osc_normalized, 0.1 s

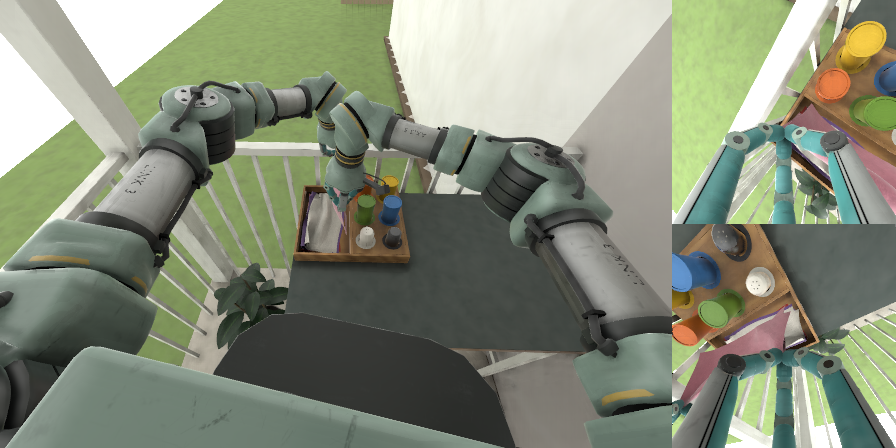R 531 92 235, 7 11 -99, -64 77 4, 0, tips 0 -10 145, 5 2 144, -5 3 144. L 747 142 233, 44 -3 -90, -31 -94 -12, 1, tips 0 9 145, 7 -3 144, -8 -5 145. Base. Head 12 52. Camera 98 16 707, 61 12 -79, 20 -98 0

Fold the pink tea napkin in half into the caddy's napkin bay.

[-0.001, 0.008, -0.046, 0.000, 0.000, 0.000, 1.00, 0.000, 0.000, 0.000, 0.000, 0.000, 0.000, 0.000, 0.000, 0.000, 0.001, 0.009, -0.046, -0.013, 0.003, -0.013, 1.00, 0.000, 0.000, 0.000, 0.000, 0.000, 0.000, 0.000, 0.000, 0.000, 0.000, 0.000, 0.000, 0.000, 0.000]
